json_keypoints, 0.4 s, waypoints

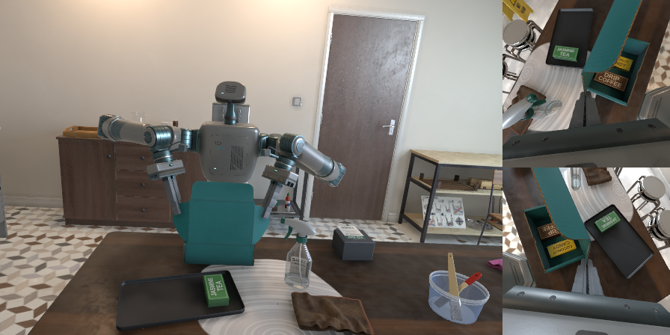R 739 -163 177, 27 32 -91, 85 -52 7, 2. L 741 129 178, 27 -32 -91, -86 -51 -7, 2. Base. Camera 1803 -10 617, -96 7 -25, 6 100 7
{"right": {"points": [705.9, -201.0, 286.4, 729.3, -156.9, 176.7, 747.8, -168.2, 178.3]}, "left": {"points": [709.2, 167.3, 287.3, 731.9, 123.1, 177.5, 750.6, 134.2, 179.1]}, "base": [0.0, 0.0, 0.000]}

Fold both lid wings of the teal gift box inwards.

{"right": {"points": [679.7, -180.8, 283.1, 718.7, -144.6, 175.1, 731.4, -160.3, 176.3]}, "left": {"points": [682.8, 147.9, 283.7, 721.7, 111.0, 175.9, 734.5, 126.3, 177.1]}, "base": [-0.1, 0.0, 0.000]}
